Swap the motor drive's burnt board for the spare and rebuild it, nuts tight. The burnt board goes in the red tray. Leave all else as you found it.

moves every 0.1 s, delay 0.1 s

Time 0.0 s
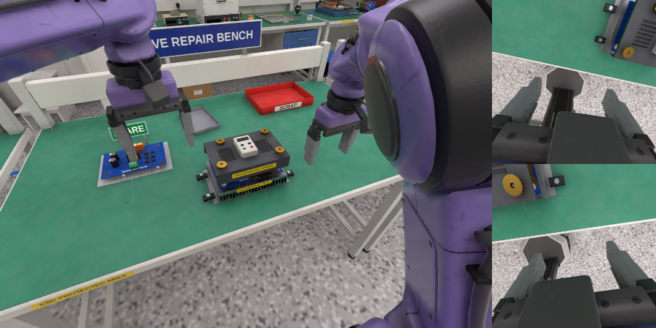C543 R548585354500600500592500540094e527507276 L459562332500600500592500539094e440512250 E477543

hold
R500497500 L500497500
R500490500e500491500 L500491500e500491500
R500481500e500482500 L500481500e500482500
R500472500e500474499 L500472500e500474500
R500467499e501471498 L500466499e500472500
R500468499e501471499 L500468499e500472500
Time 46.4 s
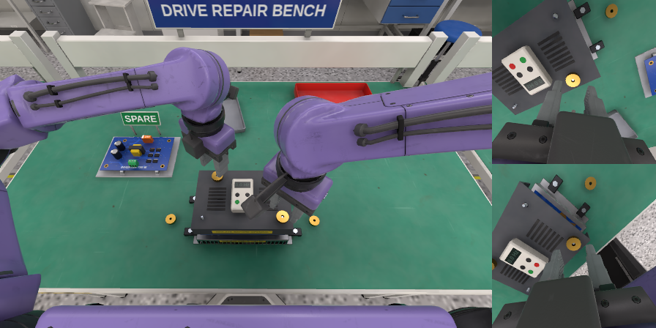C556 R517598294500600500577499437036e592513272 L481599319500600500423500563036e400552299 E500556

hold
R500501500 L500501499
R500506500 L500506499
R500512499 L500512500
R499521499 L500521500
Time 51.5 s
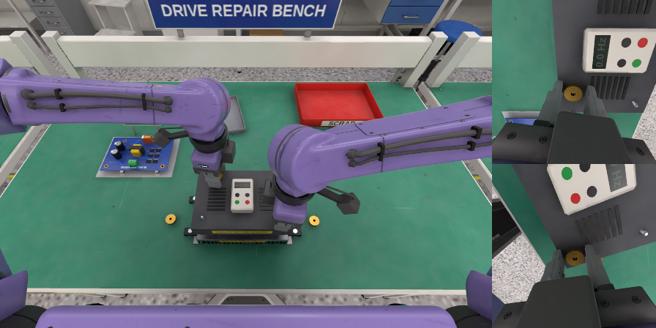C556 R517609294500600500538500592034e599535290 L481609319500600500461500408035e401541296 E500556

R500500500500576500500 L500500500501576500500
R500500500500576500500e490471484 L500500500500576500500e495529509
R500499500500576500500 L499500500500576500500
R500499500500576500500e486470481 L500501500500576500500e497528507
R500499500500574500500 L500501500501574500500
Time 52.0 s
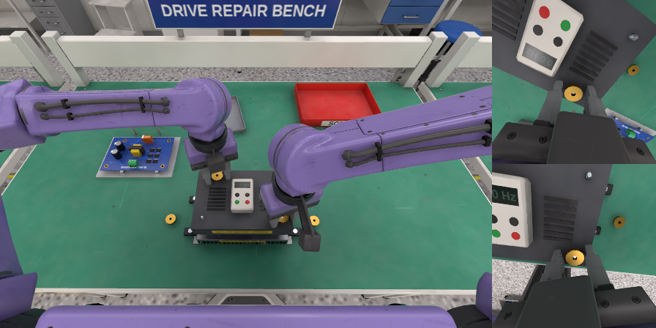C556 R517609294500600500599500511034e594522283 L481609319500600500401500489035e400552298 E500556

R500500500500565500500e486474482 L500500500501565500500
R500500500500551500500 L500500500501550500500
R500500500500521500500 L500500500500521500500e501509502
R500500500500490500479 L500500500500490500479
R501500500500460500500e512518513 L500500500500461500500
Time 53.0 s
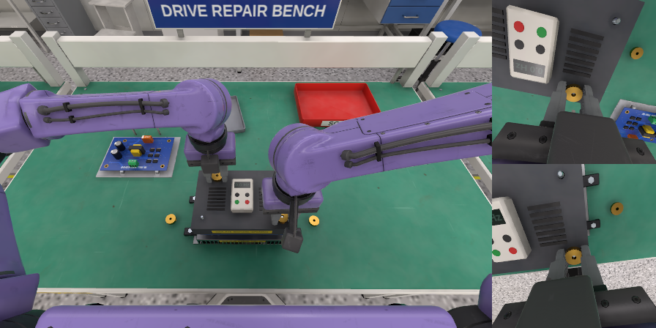C556 R517609294500600500597500525023e596527286 L481609319500600500403500475025e400548298 E500556

R499500501500424501500e512533516 L499500500499424500500e505474493
R499500501500424501500e510532514 L499500500499424500500
R498500500500424501500e508532514 L499500500500424499500
R498500500500424500500 L499500500500424500500
R498500500500424500500e506531512 L499500500500424500500e510471489
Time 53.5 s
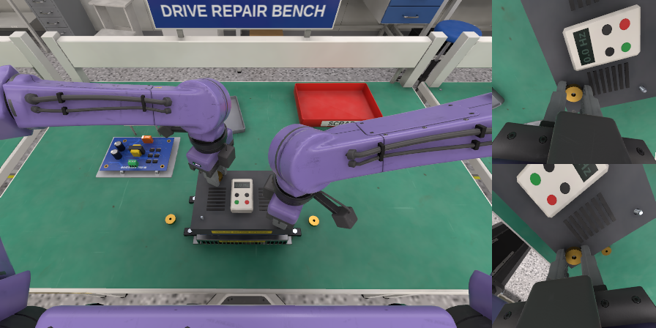C556 R517610294500600500525499597023e599539292 L481610319500600500474500403025e402537294 E500556

R498500500500424500500 L499500500500424500500
R498500499499424500500e503532510 L499500499500424500500e513472488
R498500499499424500500 L499500499500424500500
R498500499499424500500e501531509 L499500499500424500500e517471486
R498500498499424500500 L499500499500424500500
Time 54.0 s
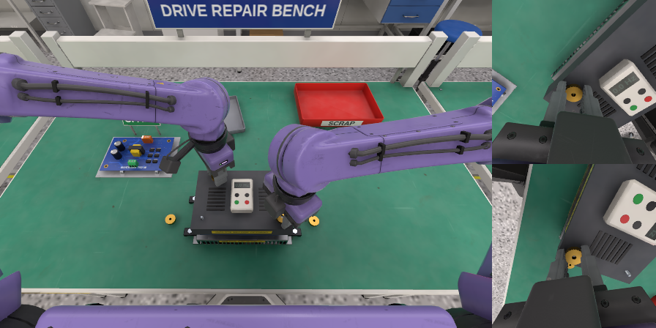C556 R517609294500600501428500569023e601551295 L481609319500600500572500431025e408525289 E500556

R498500498499424500500e500531507 L499500499499424499500e521470483
R499500498499426500500 L499500499500425499500e523471482
R499500498499434500500 L499500499500434500500
R499500498499447500500 L500500499500447500500
R500500498499465500500 L500499499500466500500
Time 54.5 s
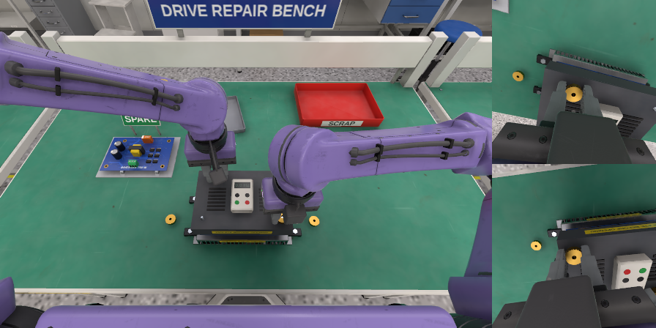C556 R517609294500600501401500484023e601560297 L481609319500600500599500517025e415516284 E500556

hold
R500500498
hold
hold
hold
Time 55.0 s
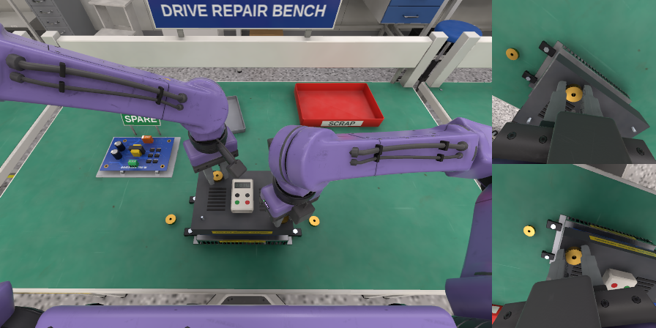C556 R517609294500600501411500455023e601563298 L481609319500600500589500545025e419512281 E500556

hold
hold
L500499498
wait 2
R500500498500513500500e500498500 L500499498500513500500e492507505
R500500498500528500511 L500499498500528500510
R500500498500547500500 L500499498500547500509e480520514
R500500498500561500500 L500499499500561500500
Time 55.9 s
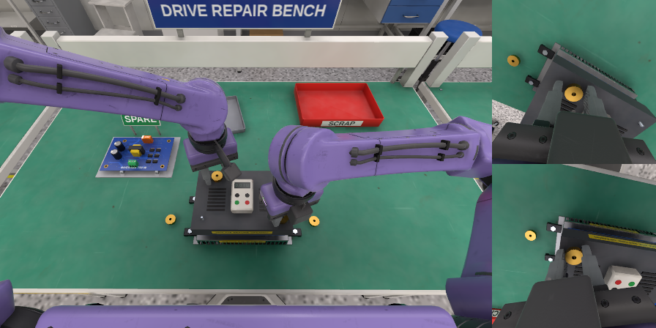C556 R517609294500600500403500478034e601560298 L481609319500600500598500522034e416515283 E500556

R500499500500571500500e502474494 L500500500500570500500e476529519
R500500501500574500500 L500500501500574500500
R500500501500576500500e500474493 L500500501500575500500e479532517
R500500500500576500500 L500500500500575500500
R500499500500576500500e499473491 L500500499500575500500e484531515
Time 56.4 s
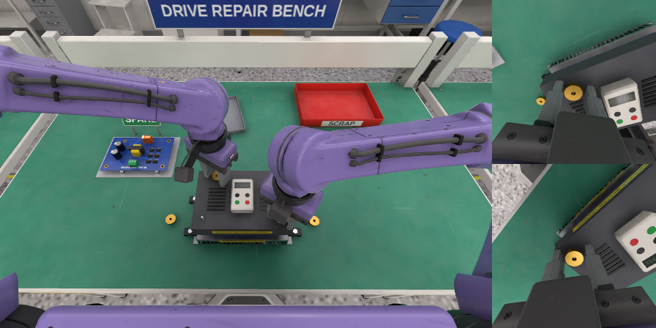C556 R517609294500600500430500571034e601549295 L481609319500600500570499429034e407527290 E500556

R500499500500576500500 L500500500501576500500
R500499500500576500500e497472490 L500500500501576500500e487531512
R500500500500576500500 L500500500501576500500
R500500500500576500500e495472489 L500500500500576500500e491530511
R500500500500576500500 L500500500500576500500
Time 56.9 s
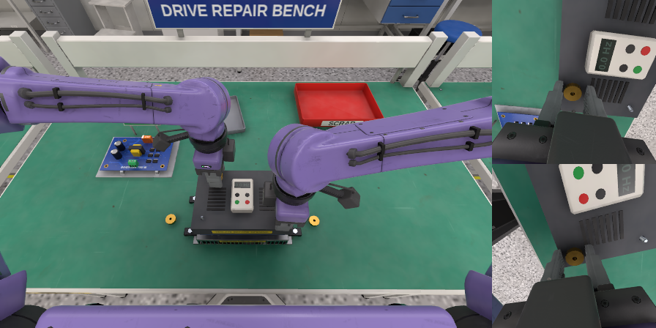C556 R517609294500600500528500596034e599537291 L481609319500600500471500404034e402539295 E500556

R500500500500576500500e493472487 L500500500500576500500e493529509
R500500500500576500500 L500500500501576500500
R500499500500576500500e490471484 L499500500501575500500e495529507
R500499500500576500500 L500500500501575500500
R500499500500576500500e487470482 L500500500500576500500e498528507
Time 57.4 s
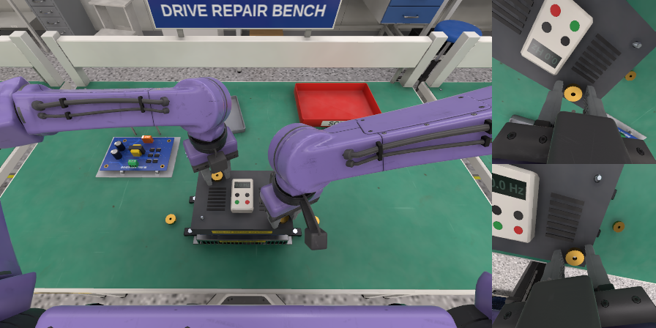C556 R517609294500600500598500522034e595525285 L481609319500600500402500478034e400550298 E500556

R500500500500574500500 L500500500500574500500
R500500500500565500500e485474482 L500500500500565500500
R500500500500551500500 L500500500501551500500
R500499500501521500500 L500500500501521500500
R500499500500491500480e504505503 L500500500500491500480e500499500
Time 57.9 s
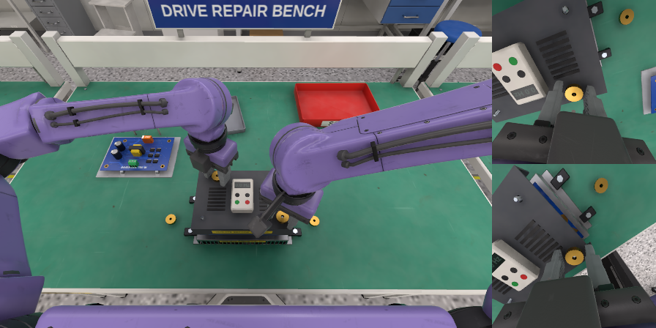C556 R517609294500600500583500444034e590515278 L481609319500600500417500556034e399558300 E500556

R501500500500461500500 L500500500500461500500
R500500501500441500500e517527519 L500500500500441500500e501482497
R500500501500430501500 L501500500500430500500
R500500501500425501500e517534521 L500500500499426500500
R499500501500424501500 L500500500499425500500e503473494
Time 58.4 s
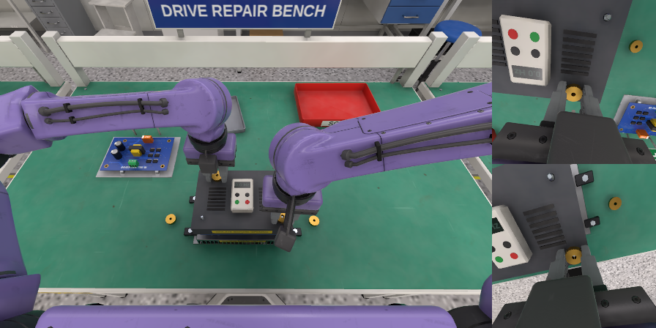C556 R517609294500600500599500514023e595524284 L481609319500600500401500486025e400551298 E500556

R499500501500423501500 L500500500500424500500
R499500501500423501500e511533516 L499500500500424500500e505473492
R499500501500423501500 L499500500500424500500
R498500500500424500500e508533514 L499500500500424500500e507474491
R498500500500424500500 L499500499500424500500
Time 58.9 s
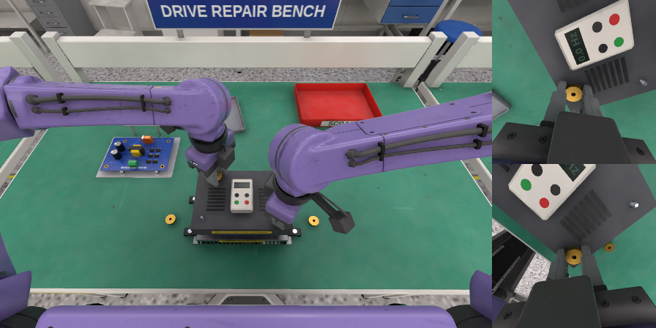C556 R517609294500600500536500593023e599537290 L481609319500600500464500407025e402539295 E500556

R498500500500424500500e506532512 L499500499500424500500e509473490
R498500500500423501500 L499500499500424500500
R498500499500423501500e504531510 L499500499500424500500e513471488
R498500499500423500500 L499500498500424500500
R498500499500423500500e501531509 L499500498499424500500e516470485
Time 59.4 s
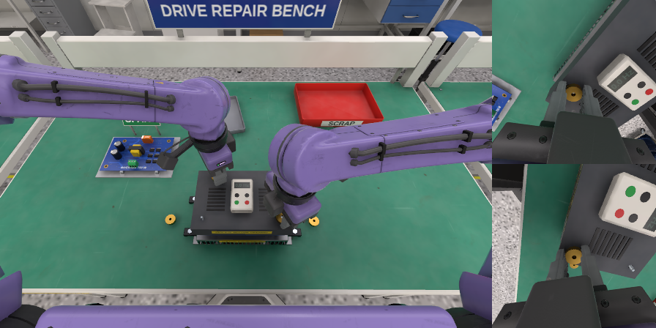C556 R517609294500600501436500577023e601548294 L481609319500600501564500423025e406527290 E500556

R498500498499423500500 L499500498499424499500
R498500498499424500500e500532508 L499500497499424499500e520471483
R499500498499425500500 L499500497500425500500
R499500498499434500500 L500500497500434500500e521476484
R499500498500448500500 L500500497500449500500
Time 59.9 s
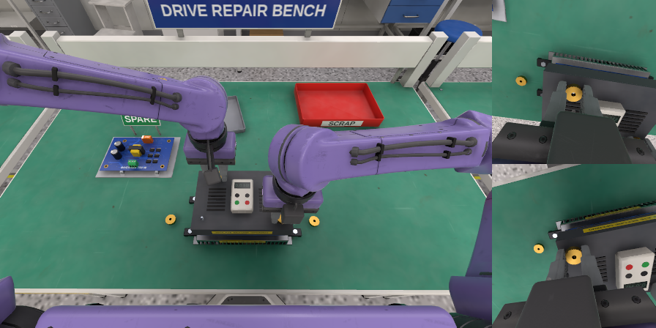C556 R517609294500600501401500484023e601560297 L481609319500600501599500517025e415515283 E500556

R500500498500478500500 L500500497500479500500
R500500498500509500511e500500500 L500500497499510500510
R500500498500539500500 L500500497499539500500
R500500499500559500500 L500500497500559500500e478524517
R500500500500570500500 L500500499500570500500
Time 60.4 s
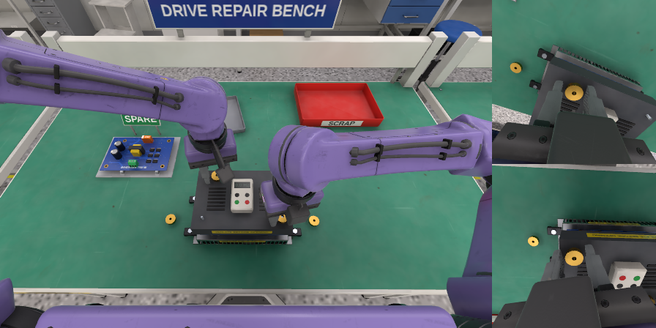C556 R517609294500600501400500496034e601558298 L481609319500600500600500505035e414517285 E500556

R500500501500574500500e501473493 L500500501500575500500e477531518
R500500500500575501500 L500500501500576500500
R500500500500576501500e499474492 L500500501500576500500e482532516
R500499500500576500500 L500500500501576500500
R500499500500576500500e497472492 L500500500501575500500e487531513
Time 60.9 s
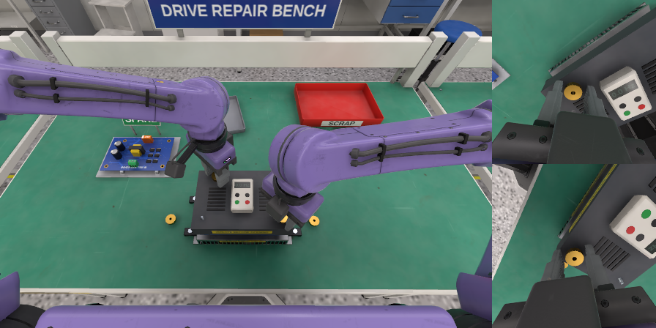C556 R517609294500600500438500578034e601549295 L481609319500600500562500421035e407527290 E500556

R500500500500576500500 L500500500500575500500
R500500500500576500500e495473490 L500500500500576500500e489531511
R500500500500576500500 L500500500500576500500
R500499500500576500500e493472488 L500501500501576500500e492530510
R500499500500576500500 L500500500501576500500
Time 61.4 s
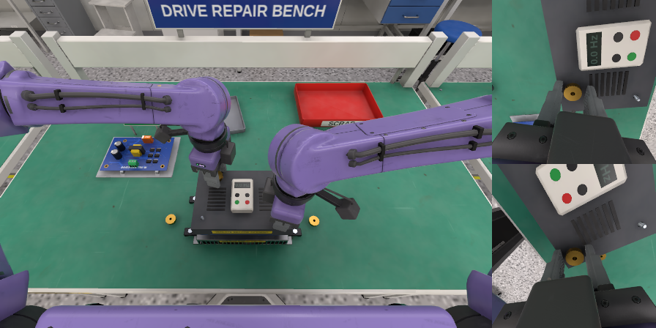C556 R517609294500600501538499592034e599538291 L481609319500600500462500408035e402539295 E500556

R500500500500576500500e491471486 L500500500501576500500e495529508
R500500500500576500500 L500500500500576500500
R500500500500576501500e489471483 L500500500500575500500e497529507
R500499500500576501500 L500500500500576500500
R500500500500574500500e485471480 L500500500501574500500e498528506
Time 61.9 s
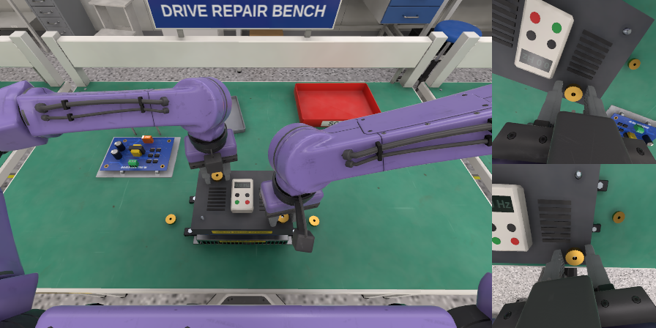C556 R517609294500600500600500501034e594523283 L481609319500600500400500499035e400552299 E500556

R500500500500565500500 L500500500501565500500
R500500500500553500500 L500500500500553500500
R500499500500534500500e492486490 L500500500500534500500
R500499500500518500500
hold
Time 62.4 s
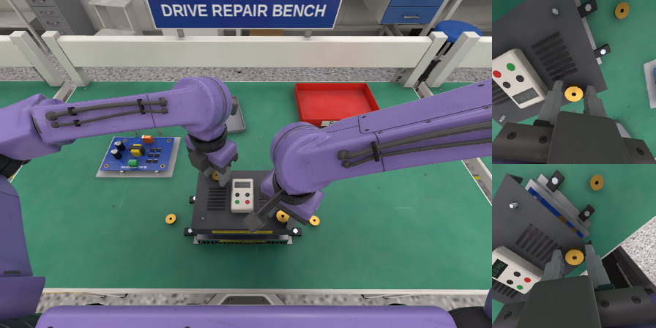C556 R517609294500600500578500437034e589514278 L481609319500600500422500562035e400559300 E500556

hold
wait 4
L499501501
hold
hold
hold
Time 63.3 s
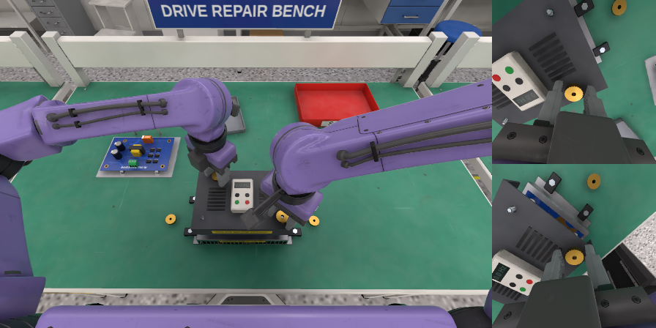C556 R517609294500600500577500436034e589514278 L481609319500600500423500563035e399559300 E500556

hold
R500500500500487500500 L501500500500487500500e500498500
R500500500500472500479 L500500500500473500479
R500500500500453500500e514521515 L500500500500454500500
R500500500500439501500 L500500500500439500500
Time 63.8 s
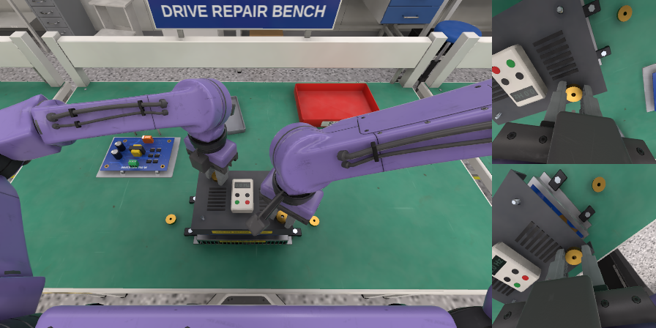C556 R517609294500600500590500457024e591517280 L481609319500600500410500543024e399557300 E500556

R500500500500430500500e518532520 L500500500500430500500e502476495
R500500500500426500500 L500499500500426500500
R500500500500425500500e514533519 L500499500500425500500e503475494
R499500501500424500500 L500500500500424500500
R499500500500424500500e510532516 L499499500500424500500e505474493
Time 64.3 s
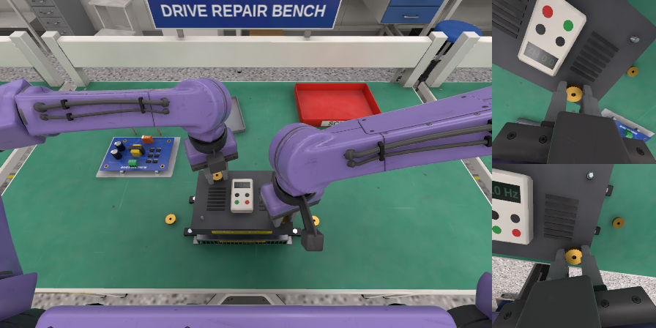C556 R517609294500600500584500554023e597530287 L481609319500600500416500446023e400547297 E500556

R499500500500424500500 L499499500500424500500
R499500500500424500500e508532514 L499499500500424500500e507473491
R498500500500424500500 L499499500500424500500
R498500500500424500500e505531512 L499499500500424499500e509472490
R498500500499424500500 L499499499500423499500
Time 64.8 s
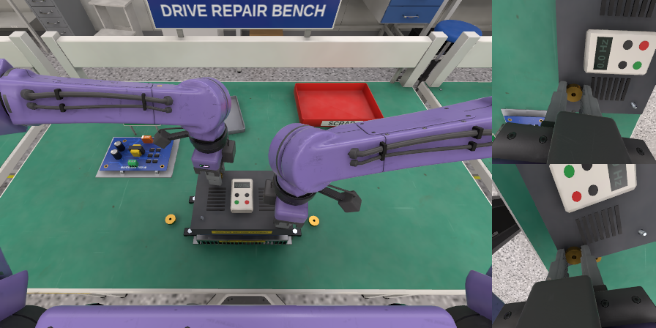C556 R517609294500600501494499600023e600542292 L481609319500600500506500400023e403535294 E500556

R498500499499424500500e503530510 L499499499500424499500e512471488
R498500499499424500500 L499499499500424500500
R498500499500424500500e501531509 L499499499499424500500e516471486
R499500499500424500500 L499499499499424500500
R499500498499424500500e500531507 L499499499499424500500e520471484
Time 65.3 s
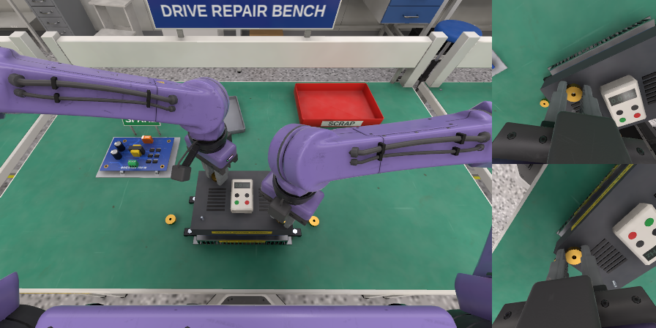C556 R517609294500600501410500543023e601553296 L481609319500600500590500457023e409523288 E500556

R499500498499425500500 L499499499500426500500
R499500498499434500500 L500499499500434500500e521476484
R499500498499449500500 L500499499500449500500
R500500498500479500500 L500499499500479500500
R500500498500509500511e500499500 L500499499500510500511
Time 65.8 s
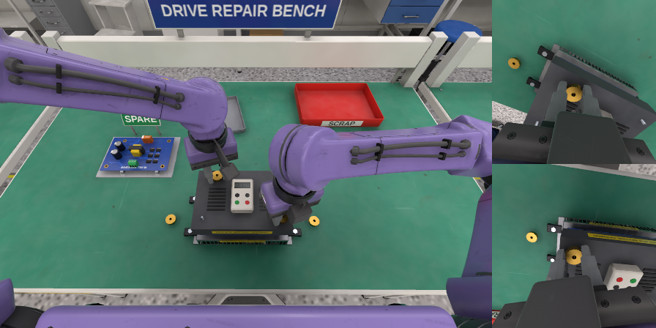C556 R517609294500600501407500464023e601562298 L481609319500600500593500536023e417514282 E500556

R500500498500539500500 L500499499500539500500
R500500499500559500500e501480496 L500500499500559500500e478524515
R500500500500570500500 L499500500500569500500
R499500500499574500500e501473493 L499500500500574500500e477532518
R500500500500575500500 L500500501500575500500
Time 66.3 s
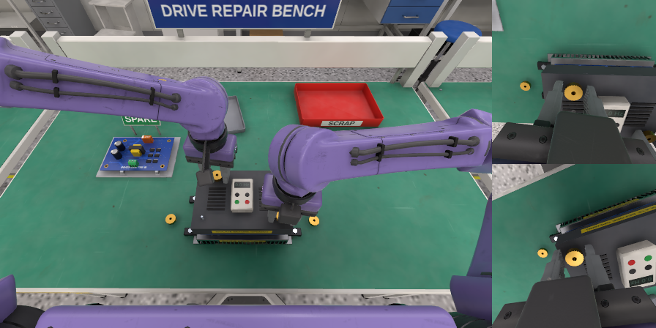C556 R517609294500600501403500526034e601556297 L481609319500600500597500474034e412520287 E500556

R500500500500576500500e499472492 L500500500501576500500e481532516
R500500500500576500500 L500500500501576500500
R500500500500576500500e498473491 L500500500501576500500e486531513
R500500500500576500500 L500500500500575500500
R500500500500576500500e496473489 L500500500500575500500e490530511
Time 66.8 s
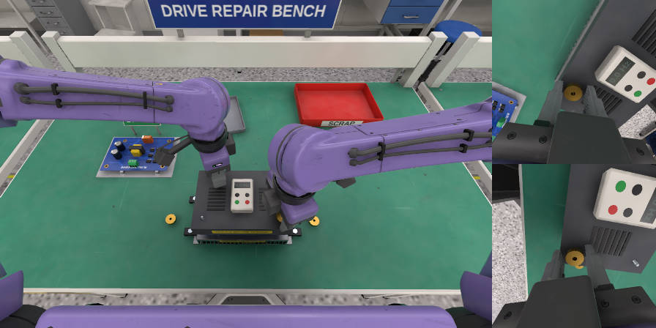C556 R517609294500600500486500599034e600542293 L481609319500600500514500401034e403535293 E500556

R500499500500576500500 L500500500500576500500
R500499500500576500500e494472488 L500500500500576500500e492529509
R500499500500576500500 L500500500501576500500
R500500500500576500500e491471486 L500500500501576500500e494529508
R500500500500576500500 L499500500501576500500
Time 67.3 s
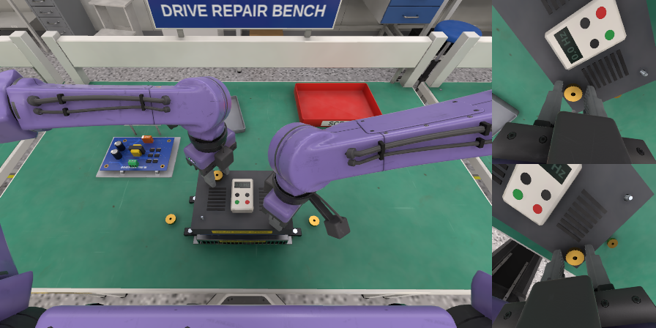C556 R517609294500600500580500560034e597530288 L481609319500600500420500440034e400546297 E500556

R500500500500576500500e489471483 L500500500500576500500e497529507
R500499500500576500500 L500500500500576500500
R500499500500574500500e485471481 L500501500500574500500e499527506
R500499500500565500500 L500500500501565500500
R500500500500551500500 L500500500501550500500
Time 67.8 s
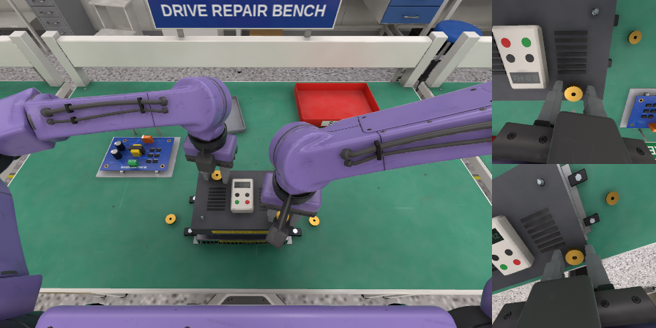C556 R517609294500600500593500462034e591518280 L481609319500600500408500538034e399557300 E500556

R500500500500521500500e496492494 L500500500500521500500e500509501
R500500500500491500480 L500500500500490500480
R500500500500461500500e513519514 L500500500500461500500
R501500500500441500500 L500500500500441500500
R500500501500430501500e517531520 L500500500500430500500e501476495
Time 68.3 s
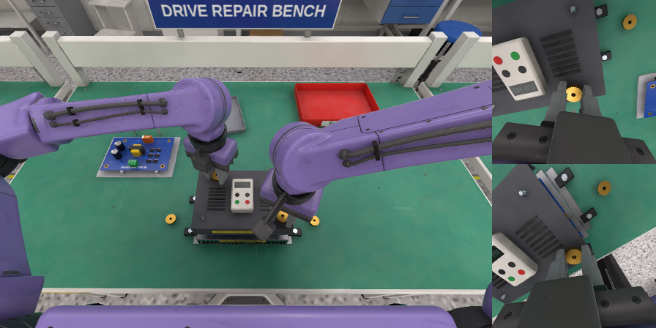C556 R517609294500600500596499473023e592520281 L481609319500600500404500526024e399555299 E500556

R500500501500425501500 L500500500500426500500
R500500501500424501500e515533519 L500500501500425500500e503475493
R499500501500424501500 L500500501500424500500
R499500501500424501500e511534516 L499500500500424500500e505473493
R498500501500424501500 L499499500500424500500
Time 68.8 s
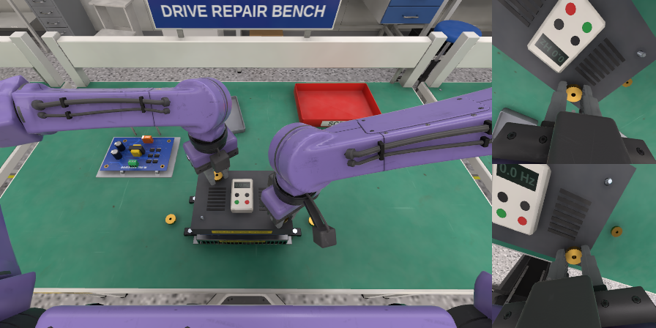C556 R517609294500600500571500571023e598532289 L481609319500600500429500430023e400544297 E500556

R498500501500424501500e508533514 L499499500499424499500e506473491
R498499500500424501500 L499499500500424499500
R498499500500424501500e506532512 L499499500500424500500e509473490
R498499500500424500500 L499499500500424500500
R498499499500424500500e503531510 L499499499500424500500e512472488
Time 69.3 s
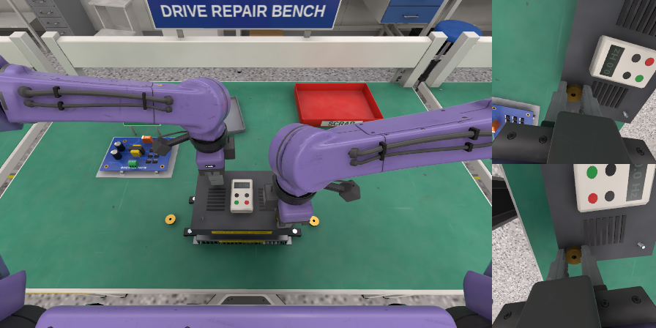C556 R517609294500600500473500596023e600544293 L481609319500600500527500404023e404533293 E500556

R498499499500424500500 L499498499500424500500
R498498499499424500500e501531509 L499498499500424500500e515470485
R498498498499424500500 L499498499500424499500
R498498498499424500500e499530508 L499498499500424499500e519470483
R499497498499425500500 L499498499500426500500
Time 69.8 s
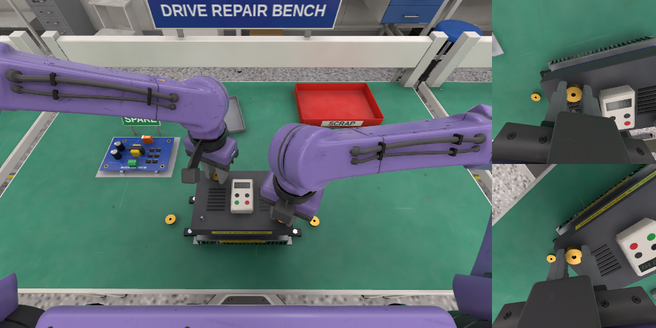C556 R517609294500600500403500523023e601556296 L481609319500600500597500477023e411521286 E500556

R499497498500434500500 L499497499500434500500e521475483
R499498498500447501500 L500498499500447500500
R500499498500466500500 L500498499500466500500
R500499498499482500500
L500499499500493500500
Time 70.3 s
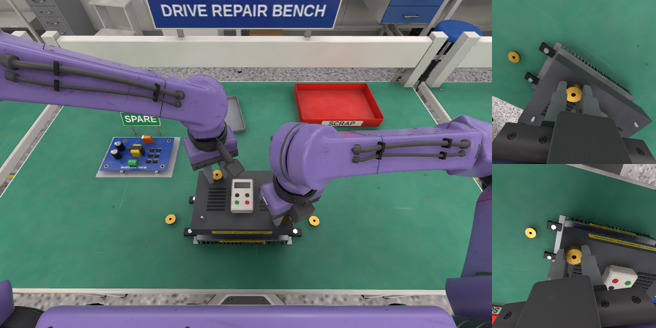C556 R517608294500600501410500457023e600562298 L481608319500600500590500544023e418513281 E500556

hold
hold
hold
R500494498 L500493499
R500487498e500494500 L500486499
R502477499500502500500e501487498 L498477498500502500500
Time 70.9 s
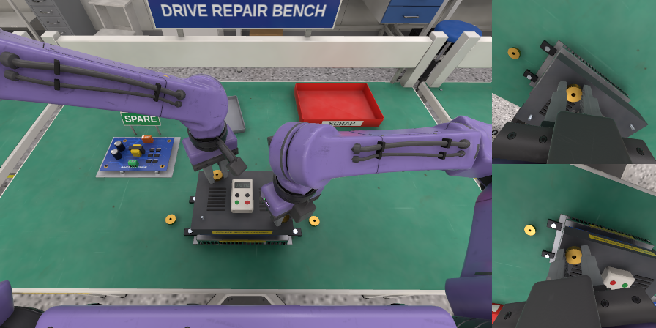C556 R517607294500600500411500455023e601562298 L481607319500600500589500545023e417512280 E500556

R506473501501506500500 L494473497500506500500
R516478505500518500500 L482478494500517500500
R528486508500531500500 L468487490500529500500e457512488
R542494512500545500500 L452494484500543500500e439524484
R552497514500555500500 L440498480500554500500e427536478
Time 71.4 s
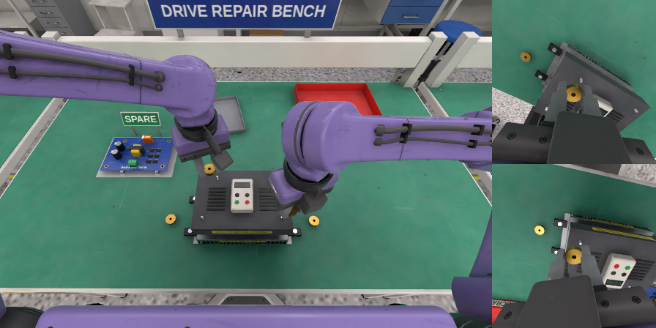C556 R523599296499600500403500475023e608556291 L475599317501600500597499526023e405514275 E500556

R558499515500562499500 L431500477500561501500e422547470
R561501515499565499500 L428502476500565501500e424557463
R559507515499566499500 L430507477500567501500e431566460
R555516514499566499500 L435516479500567502500e442572460
R543534511500562499500 L450534483500563502500
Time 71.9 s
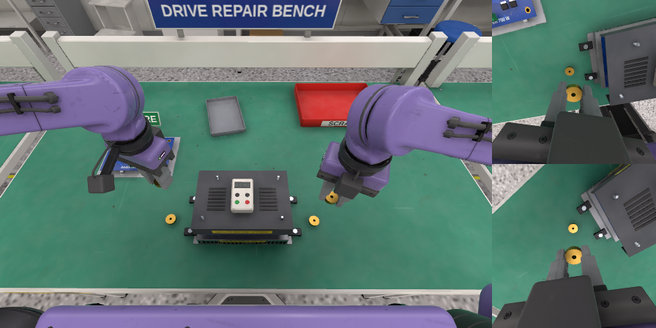C556 R546600302499600500418499557023e625557269 L448600309502600501583499444023e375538261 E500556

R530552508500557499500 L465552488500557502500
R517566504500549499500 L481566493500550501500
R508571502500542500500 L491571497500543501500
R503566500500535500500 L497567499500536501500
R501556499501528500500e500516502 L499557499501529500500
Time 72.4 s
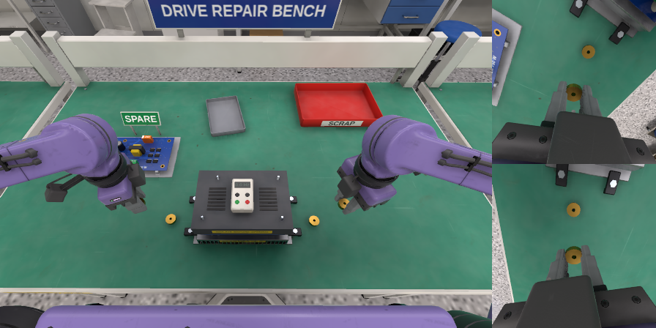C556 R556622305500600500478500597023e628565262 L436621305500600500524500403023e368555258 E500556

R500541499501519500500e500513503 L500543499501520500500
R500529499501511500500e500510503 L500530499501512500500
R500519500e500506503 L500520499500506500500
R500514500 L500515499
R500509500
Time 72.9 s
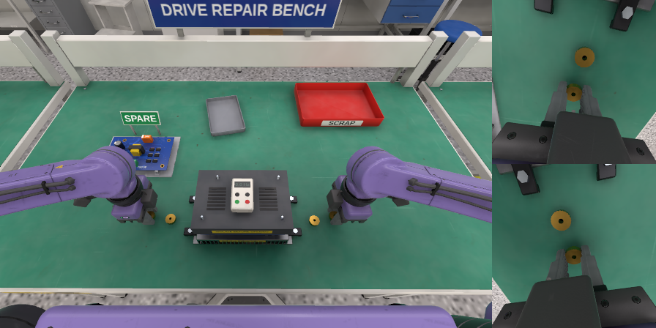C556 R556636305500600500500500600023e628568263 L436636305500600500501500400023e368557261 E500556

L500505500
hold
hold
L500502500500500500500
hold
hold
L500500500
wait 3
